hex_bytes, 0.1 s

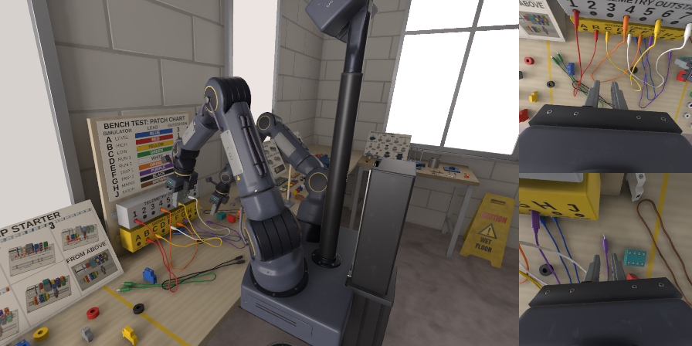R -207 604 1159, -32 94 12, 35 0 93, 20. L -286 416 866, -23 96 14, 51 0 86, 21. Base. Camera 679, 1 32 95, 100 -4 0

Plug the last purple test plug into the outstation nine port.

8117F97FB800800800D24800800800800800800D00800800800
